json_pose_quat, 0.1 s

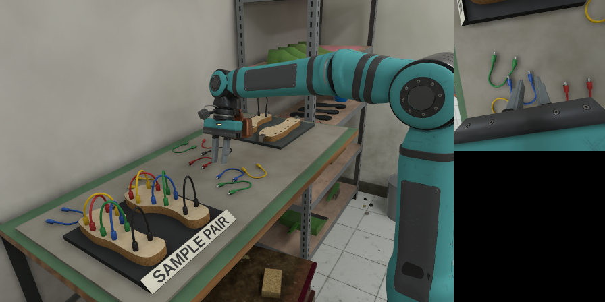R 626 -47 68, -4 33 -94, 99 11 0, 22. Camera 47 670 490, 56 -73 -39, -81 -58 -6
{"arm": {"position": [0.626, -0.047, 0.068], "rotation": [0.125, -0.656, -0.736, -0.110], "gripper": 0.022}}

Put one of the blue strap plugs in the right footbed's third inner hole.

{"arm": {"position": [0.626, -0.046, 0.066], "rotation": [0.129, -0.656, -0.735, -0.111]}}
